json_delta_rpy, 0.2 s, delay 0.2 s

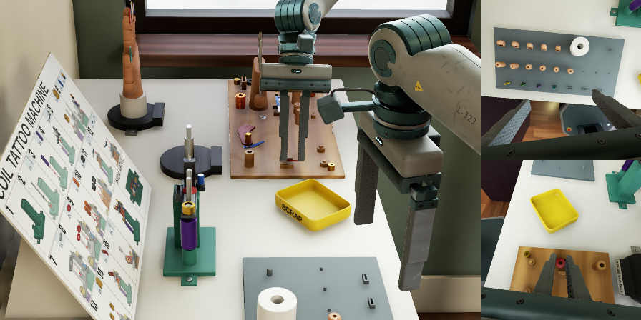R 485 -288 33, 16 50 -85, 95 -30 0, 20. L 528 195 178, 0 0 -100, 0 -100 0, 128. Base. Camera 914 925 767, -23 -83 -50, -97 25 1

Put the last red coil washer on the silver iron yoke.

{"right": {"position": {"x": 19.4, "y": 19.4, "z": 15.1}, "rotation": {"roll": -3.2, "pitch": 0.8, "yaw": 0.5}, "grip": 0.13}}
